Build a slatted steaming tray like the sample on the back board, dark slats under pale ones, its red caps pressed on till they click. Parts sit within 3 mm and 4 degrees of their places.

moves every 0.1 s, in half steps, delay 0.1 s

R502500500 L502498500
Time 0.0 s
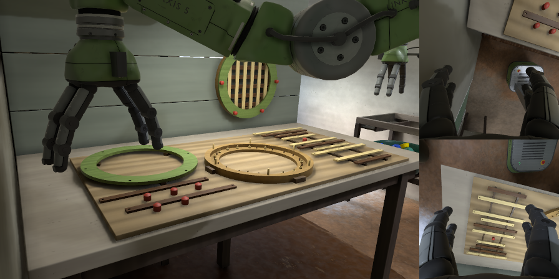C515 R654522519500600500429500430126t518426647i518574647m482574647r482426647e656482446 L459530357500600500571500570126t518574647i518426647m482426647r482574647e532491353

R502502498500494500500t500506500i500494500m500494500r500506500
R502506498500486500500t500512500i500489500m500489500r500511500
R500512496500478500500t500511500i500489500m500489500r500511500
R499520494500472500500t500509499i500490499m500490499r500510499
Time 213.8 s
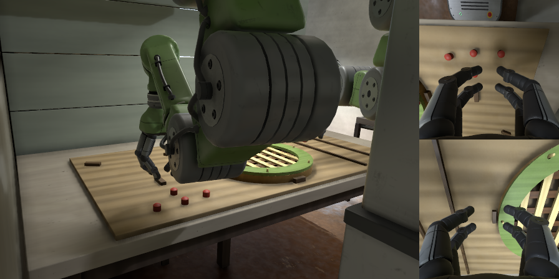C515 R587560511500600500414500450052t518466646i518534647m482535646r482466647e585512436 L470561419500600501414501450024t519520647i518480647m482480647r482520646e494527351

R510500497 L490540481
R506500499 L497542494
R504498498 L500534498
L500518498
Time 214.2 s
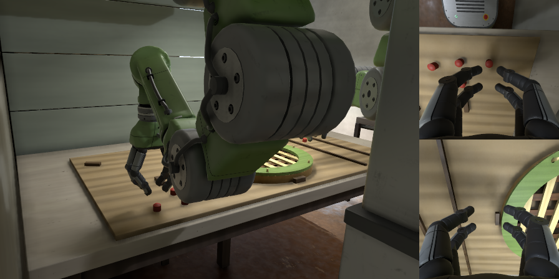C515 R589561511500600500414500449052t518466646i518534647m482535646r482466647e585512435 L467568413500600500414500450024t519520647i518480647m482480647r482520646e496532347

Le508456483
R502498498
L500500498
hold
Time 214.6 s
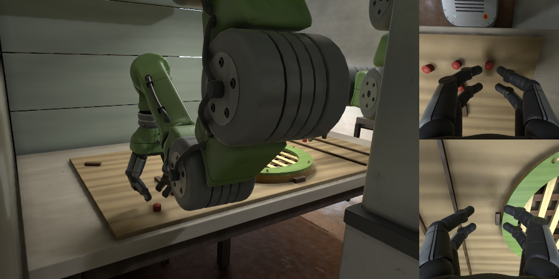C515 R589561511500600500414500449052t518466646i518534647m482535646r482466647e585512435 L467571413500600500414500450024t519520647i518480647m482480647r482520646e496534346

hold
hold
L500500498
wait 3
L500500498
hold
hold
L500512498
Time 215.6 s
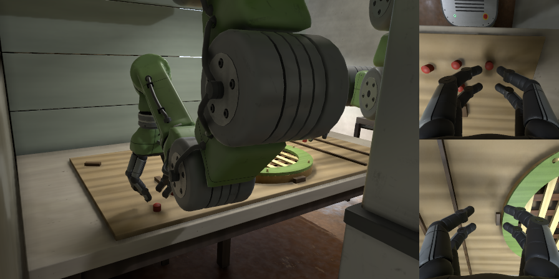C515 R590561511500600500414500449052t518466646i518534647m482535646r482466647e586512435 L467571413500600500414500450024t519520647i518480647m482480647r482520646e496534346

L500524498e502510496
L500526498e503508494
L500520498
L500514498
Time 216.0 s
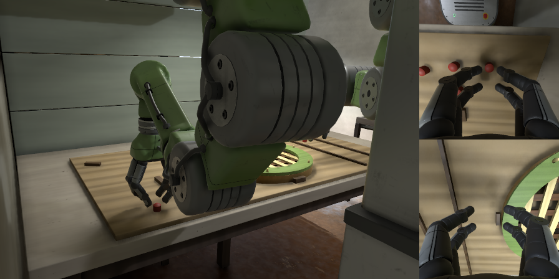C515 R590561511500600500414500449052t518466646i518534647m482535646r482466647e586512435 L466575413500600500414500450024t519520647i518480647m482480647r482520646e496535346

L500506498
hold
hold
hold
